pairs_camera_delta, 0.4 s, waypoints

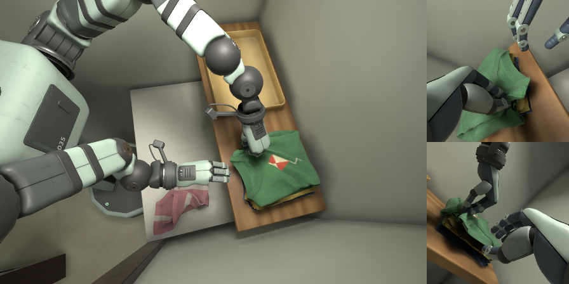R 16 77 526, 64 21 74, 77 -23 -60, 25, tips 13 21 104, 18 58 105, 3 58 105, -11 58 102. L 94 22 563, -8 34 94, -52 -82 25, 0, tips 11 -29 105, 14 -42 105, 4 -42 107, -11 -38 102. Base. Camera 965, 10 -32 -94

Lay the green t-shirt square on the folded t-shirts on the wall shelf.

R: position x=+0 y=+0 z=+0 grip=-1 thumb thumb_x=+0 thumb_y=+0 thumb_z=+0 index index_x=+0 index_y=+0 index_z=+0 middle middle_x=+0 middle_y=-1 middle_z=+0 ring ring_x=-1 ring_y=+0 ring_z=+0 | L: position x=-2 y=-10 z=+3 rotation rx=-0.7 ry=+0.2 rz=+0.3 grip=+1 thumb thumb_x=+3 thumb_y=-19 thumb_z=-7 index index_x=+2 index_y=+11 index_z=-4 middle middle_x=+0 middle_y=+6 middle_z=-3 ring ring_x=+0 ring_y=-1 ring_z=+0 | base forward=+0 left=+0 turn_left=+0.0
